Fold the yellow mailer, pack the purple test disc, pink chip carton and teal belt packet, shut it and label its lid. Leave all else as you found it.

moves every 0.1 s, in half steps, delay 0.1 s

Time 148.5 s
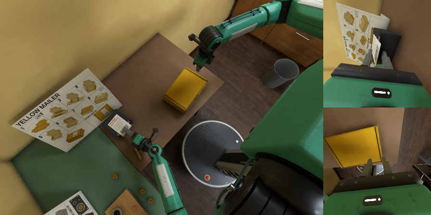C572 R539680360500600500562500578030e624630398 L437705283421521557517598488030e513662170

hold
hold
R502500500
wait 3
L502498498500500500470
hold
hold
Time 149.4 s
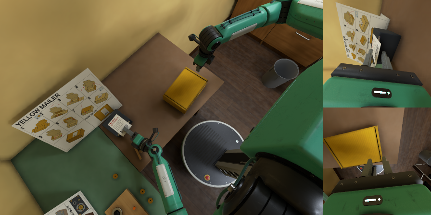C572 R539681360500600500562500578030e624630398 L437705283421521557517598488016e513662170

hold
hold
hold
L502504498496500496500
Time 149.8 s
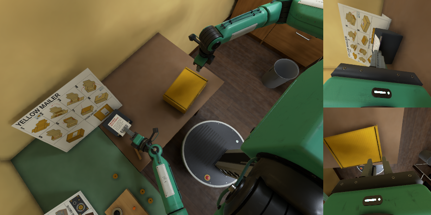C572 R539681360499600500562500578030e624630398 L437704283421519558516598489000e513662170

L504492496491500489500
L506478494487500483500
L509468493487500483500
L511466491491502487500
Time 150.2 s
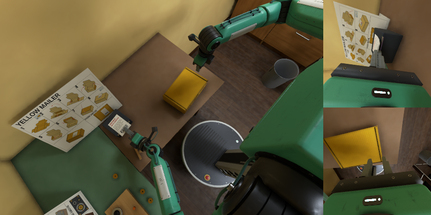C572 R539681360500600500562500578030e624630398 L437702282422529556523596483000e509659168

L513468491
L515468491498500498500
L515468489
L523456494
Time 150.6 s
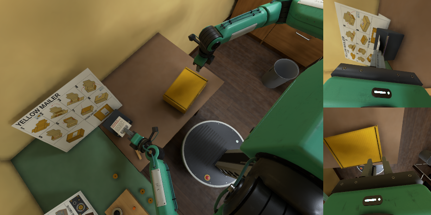C572 R539680360500600500562500578030e624630398 L439695280424534555527594480000e504653163

L540434503
L564428523
L591448547500502500500
L609472566e538558549
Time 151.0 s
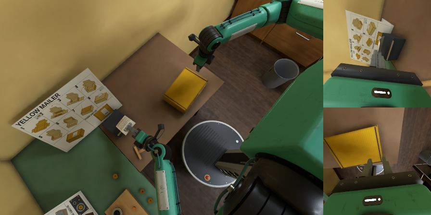C572 R539680360500600500562500578030e624630398 L449683283424534555528594480000e503651160

L619488575e555572566
L622496579e567574575
L622498579500502500500e576570580
L622496579e578560582
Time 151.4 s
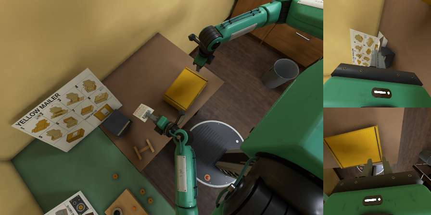C572 R539680360500600500562500578030e624630398 L474681299425534556528594479000e513664173

L622496579502504500500e582552584
L622498579e582544584
L621498577e582536586
L622498579500502500500e582528588
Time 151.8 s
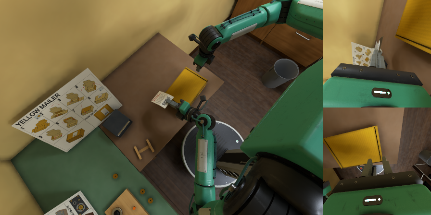C572 R539681360500600500562500578030e624630398 L499680316425534557527594479000e531675190

R500498498 L620502579e578518588
L612514581500502500500
L604532586
L579536572
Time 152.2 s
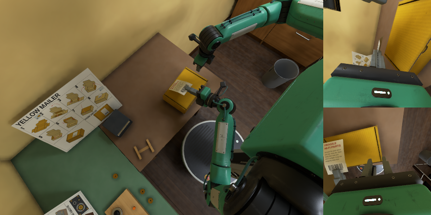C572 R539680360499600500562500578030e624630398 L523682333426534558527594479000e547679209

L541520537
L510506507
hold
hold
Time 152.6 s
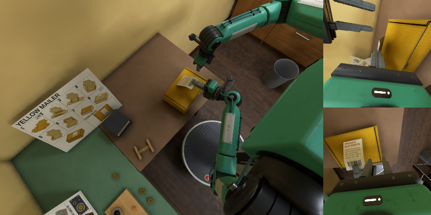C572 R539681360499600500562500578030e624630398 L530686341426534558526594479000e554680218

hold
hold
hold
hold
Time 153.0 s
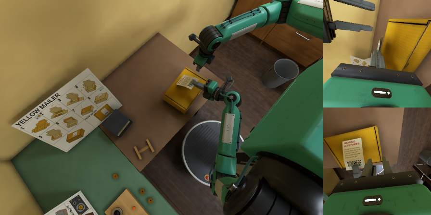C572 R539681360499600500562500578030e624630398 L530686341426534558527594479000e553680218

L498498494
L496500494
hold
hold
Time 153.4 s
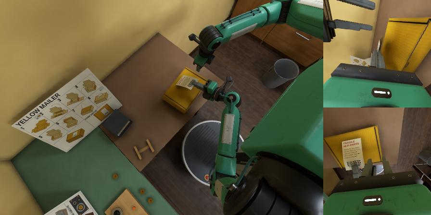C572 R539680360499600500562500578030e624630398 L530686341426534558527594479000e553680218

hold
R485504491 L488518493
R463512483e458506495 L479538488500498500500
R430524473500498498500 L485542487
R406536465 L499534488
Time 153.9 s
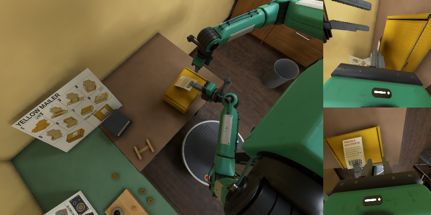C572 R536682359499600500562500578030e621631397 L528690340426534558527594479000e552680216

R403552459500496500500 L511532489
R417562458 L513534487
R446558468 L513532489
R473544480 L509528493
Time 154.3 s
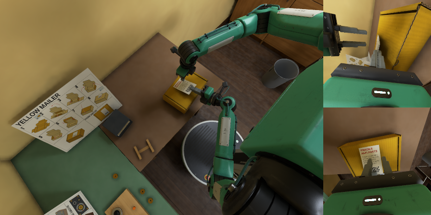C572 R517692351501600500561500579030e602637389 L529698338426534557527594479000e551680215

R491540491 L504516496
R498538496 L502506498
R500532498
R502524498
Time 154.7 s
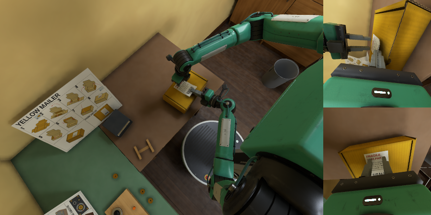C572 R513701349500600500561500579030e599641385 L530702337425534557527594479000e551680214

hold
R502504498
hold
hold
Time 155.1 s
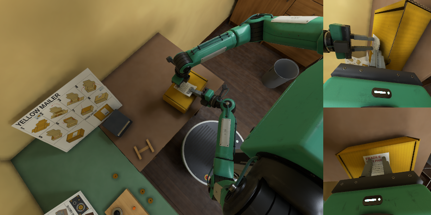C572 R513704349500600500561500579030e599642385 L530702337425534557527594479000e551680214

hold
hold
L502498500
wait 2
L502496500500500500514
hold
L502498498
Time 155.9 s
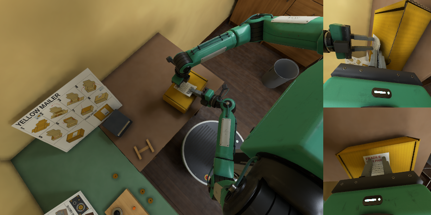C572 R513704349500600500561500579030e599642385 L530701337425534557527594479012e552680214

hold
hold
hold
L506498494
L513492491
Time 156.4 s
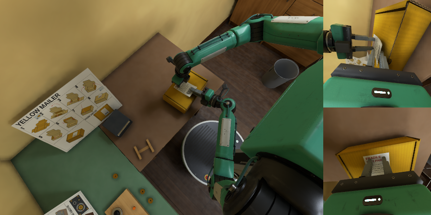C572 R513704349500600500561500579030e599642385 L530701337425533557526594479013e552680214

L516484473493502491500
L514470449482506479500e511494455
L492458425470516470500e491492433
L460450413466526469500e454490422
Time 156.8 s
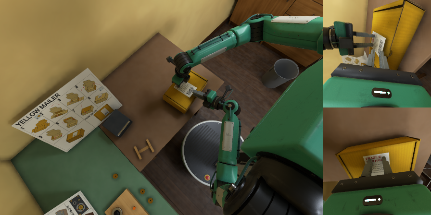C572 R513704349500600500561500579030e599642385 L533697330431546556535589470014e554679209

R509496493 L433446407466534471500e415490426
R521482482 L421446406466538471500e384488435
R532480474 L422446410468538474500
R536490473 L432450421472534478500
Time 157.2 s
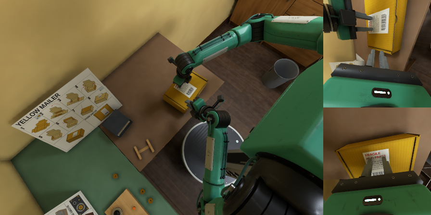C572 R516702346500600500561500579030e600642385 L519687311458572555541569441014e539677194

R532506476e516504501 L452464442479524484500
R517516487 L476482470489512491500
R515508491
R527486482
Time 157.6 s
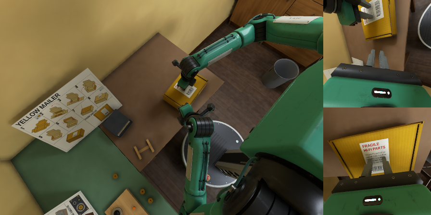C572 R520704343500600500561500579030e604643385 L511681301474582551538557427014e520673188

R538476473
R541488467
R530506474
R517520487
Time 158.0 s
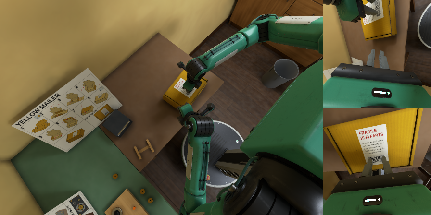C572 R528701337500600500561500580030e607644386 L511681301474582551538557427014e520673188

R506520496
R502512500
R500488500
R500460498
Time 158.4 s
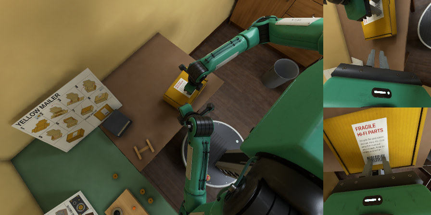C572 R529705337500600500561500579030e609646385 L511681301474582551538557427014e520673188

R500454498e491482513
R502472500
hold
hold
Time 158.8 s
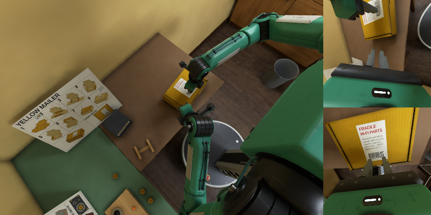C572 R529698337500600500561500579030e608643386 L511681301474582551538557427014e520673188

hold
R508476503500500500540 L502498498500500500540
R517454511500500500540 L502498498500500500540
R539434541500500500540 L502498500500500500540
R561430569 L502500500500500500539
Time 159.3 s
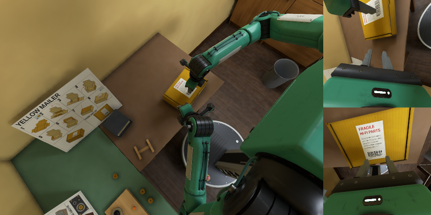C572 R530693338500600500561500580061e609641388 L511681301474582551538557427041e520673188

R576430590
R577438594
R563454575e582444532
R542468549 L500498498
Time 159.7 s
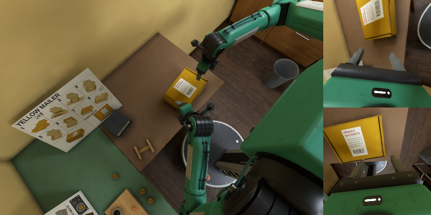C572 R544680355500600500561500579080e627631398 L511681302474582551538557427080e520673188

R520482524
hold
hold
R500500498
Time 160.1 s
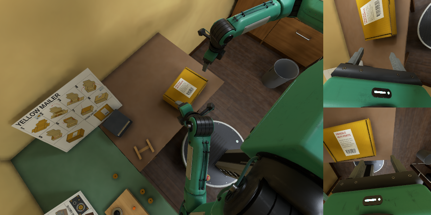C572 R549675362500600499561501580080e634625400 L511681301474582551538557427080e520673188

hold
hold
hold
hold
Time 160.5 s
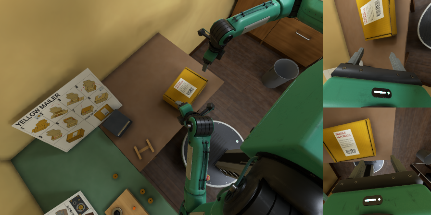C572 R549676362500600500561500579080e634625400 L511681302474582551538557427080e520673188

hold
hold
hold
hold
